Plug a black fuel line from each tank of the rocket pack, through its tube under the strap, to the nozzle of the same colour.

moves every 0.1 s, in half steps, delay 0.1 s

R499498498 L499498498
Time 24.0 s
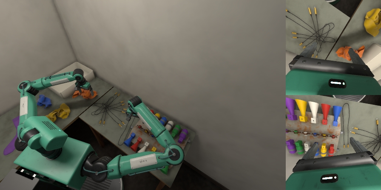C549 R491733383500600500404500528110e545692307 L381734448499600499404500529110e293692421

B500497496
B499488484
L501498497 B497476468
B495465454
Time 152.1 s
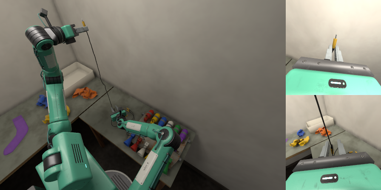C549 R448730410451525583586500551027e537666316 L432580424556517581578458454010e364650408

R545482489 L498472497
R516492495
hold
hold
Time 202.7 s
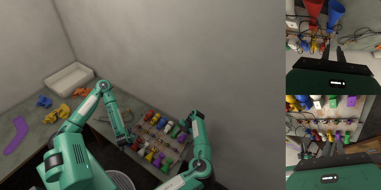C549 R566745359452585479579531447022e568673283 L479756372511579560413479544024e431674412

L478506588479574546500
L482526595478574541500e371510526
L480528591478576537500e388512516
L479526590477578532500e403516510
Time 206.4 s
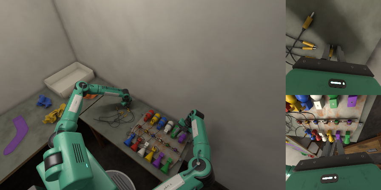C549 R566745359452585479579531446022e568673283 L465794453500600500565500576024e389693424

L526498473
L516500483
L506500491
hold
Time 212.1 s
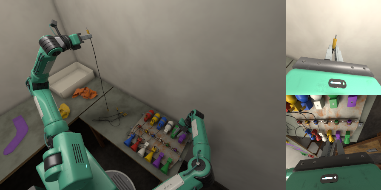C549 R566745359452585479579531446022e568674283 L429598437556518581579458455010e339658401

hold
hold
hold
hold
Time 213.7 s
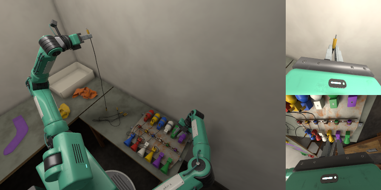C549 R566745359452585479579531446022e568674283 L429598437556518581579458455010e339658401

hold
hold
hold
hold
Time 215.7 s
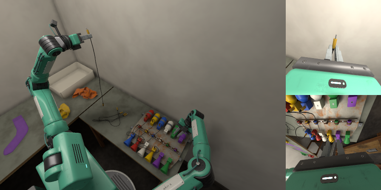C549 R566745359452585479579531446022e568674283 L429598437556518581579458455010e339658401

hold
hold
hold
hold
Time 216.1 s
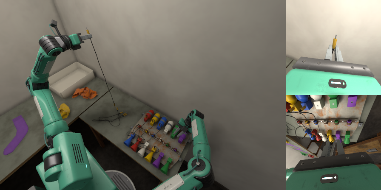C549 R566745359452585479579531446022e568674283 L429598437556518581579458455010e339658401

hold
hold
hold
hold
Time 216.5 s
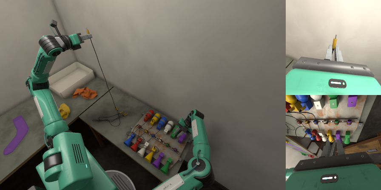C549 R566745359452585479579531446022e568674283 L429598437556518581579458455010e339658401

hold
hold
hold
hold
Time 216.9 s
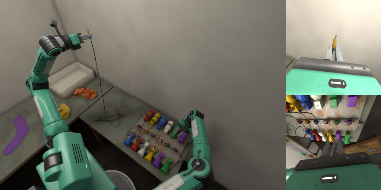C549 R566745359452585479579531446022e568674283 L429598437556518581579458455010e339658401

hold
hold
hold
hold
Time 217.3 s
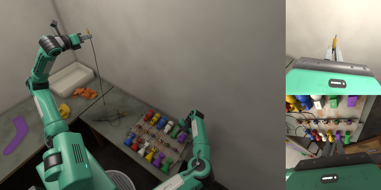C549 R566745359452585479579531446022e568674283 L429598437556518581579458455010e339658401

hold
hold
hold
hold
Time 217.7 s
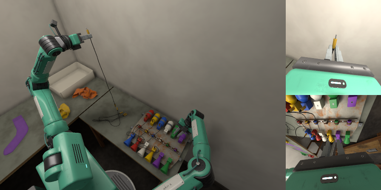C549 R566745359452585479579531446022e568674283 L429598437556518581579458455010e339658401

hold
hold
hold
hold
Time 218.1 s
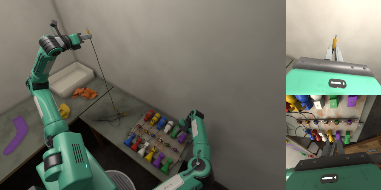C549 R566745359452585479579531446022e568674283 L429598437556518581579458455010e339658401

hold
hold
hold
hold
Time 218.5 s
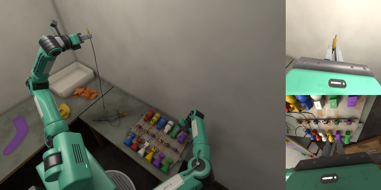C549 R566745359452585479579531446022e568674283 L429598437556518581579458455010e339658401

hold
hold
hold
hold
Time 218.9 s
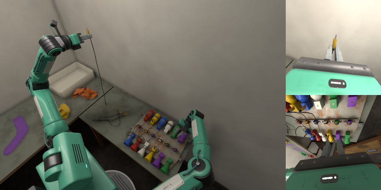C549 R566745359452585479579531446022e568674283 L429598437556518581579458455010e339658401

hold
hold
hold
hold
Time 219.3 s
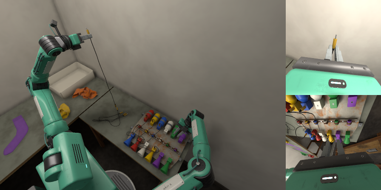C549 R566745359452585479579531446022e568674283 L429598437556518581579458455010e339658401

hold
hold
hold
hold
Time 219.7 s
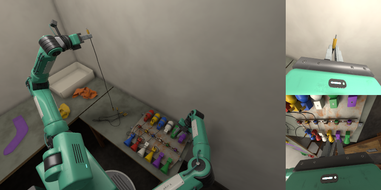C549 R566745359452585479579531446022e568674283 L429598437556518581579458455010e339658401

hold
hold
hold
hold
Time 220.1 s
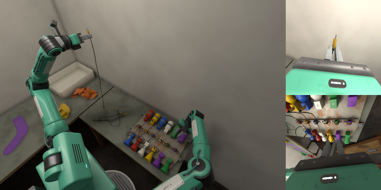C549 R566745359452585479579531446022e568674283 L429598437556518581579458455010e339658401

hold
hold
hold
hold
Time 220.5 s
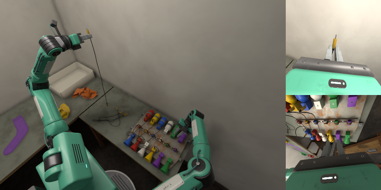C549 R566745359452585479579531446022e568674283 L429598437556518581579458455010e339658401

hold
hold
hold
hold
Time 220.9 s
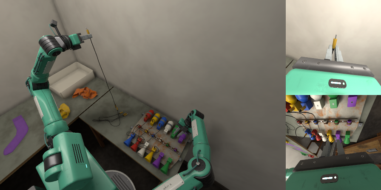C549 R566745359452585479579531446022e568674283 L429598437556518581579458455010e339658401

hold
hold
hold
hold
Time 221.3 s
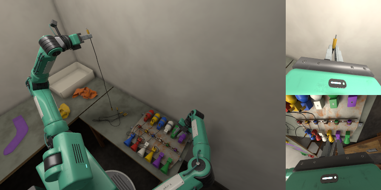C549 R566745359452585479579531446022e568674283 L429598437556518581579458455010e339658401

hold
hold
hold
hold
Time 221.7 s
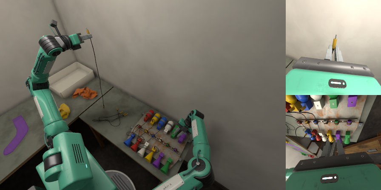C549 R566745359452585479579531446022e568674283 L429598437556518581579458455010e339658401

hold
hold
hold
hold
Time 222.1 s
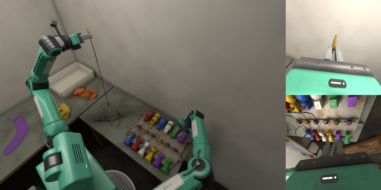C549 R566745359452585479579531446022e568674283 L429598437556518581579458455010e339658401

hold
hold
hold
hold
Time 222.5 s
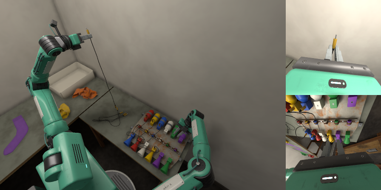C549 R566745359452585479579531446022e568674283 L429598437556518581579458455010e339658401

hold
hold
hold
hold
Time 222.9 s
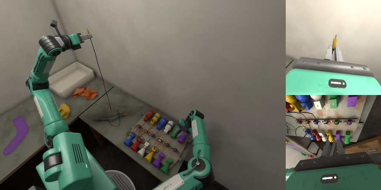C549 R566745359452585479579531446022e568674283 L429598437556518581579458455010e339658401

hold
hold
hold
hold
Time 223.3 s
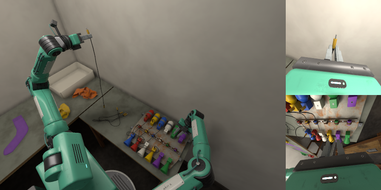C549 R566745359452585479579531446022e568674283 L429598437556518581579458455010e339658401

hold
hold
hold
hold
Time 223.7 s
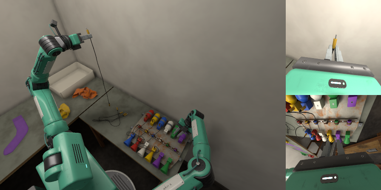C549 R566745359452585479579531446022e568674283 L429598437556518581579458455010e339658401

hold
hold
hold
L492530495
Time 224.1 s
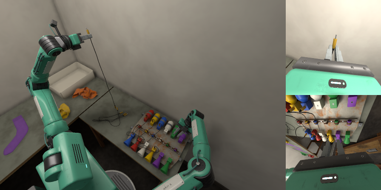C549 R566745359452585479579531446022e568674283 L429598437556518581579458455010e339658401

L484566496499500503500
L479604496490506515500e460558496
L482626494478512530500e465548493
L500638481470518539500
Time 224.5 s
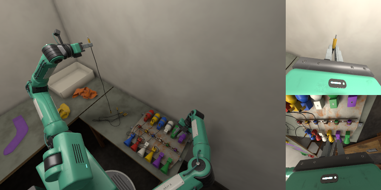C549 R566745359452585479579531446022e568674283 L426614437557525578580462454010e333667400

L525638468467520546500
R502500496 L551626457465522547500
L569614449466524544500
L582602443465526540500e550462521
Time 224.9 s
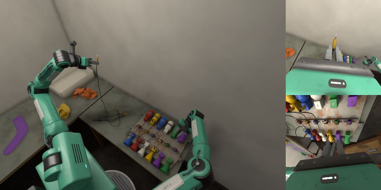C549 R566745359452585479579531446022e568674283 L432643431554560560583476449010e332671401

L588590440466526537500e562452521
L591586438466528537500e576450524
L591584438467530534500e585458528
L591584438465530531500e592466529
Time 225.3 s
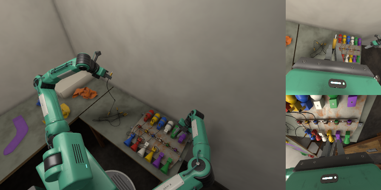C549 R566745359452585479579531446022e568674283 L451663419542585531577485438010e345662406

L588584437465528531500
L587584438464530529500
L587582438464530526500
L585582439463530524500e615504524
